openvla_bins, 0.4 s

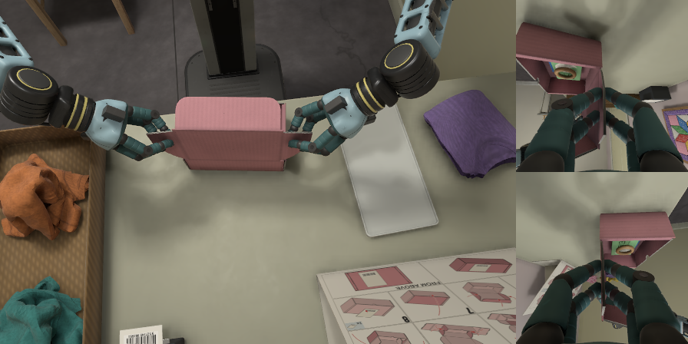R -182 -57 640, 76 26 60, 6 -94 33, 0, tips 18 -6 131, 19 7 131, -19 6 131, -19 -6 130. L 78 -57 634, -70 45 56, 29 89 -36, 0, tips 19 7 131, 19 -6 131, -19 -8 130, -19 4 129. Base. Camera 1507, -2 -33 -94

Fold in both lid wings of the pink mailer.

131 123 130 125 146 179 0 128 128 128 128 128 128 128 128 128 128 128 128 128 120 131 127 111 84 0 128 128 128 128 128 128 128 128 128 128 128 128 128 128 128
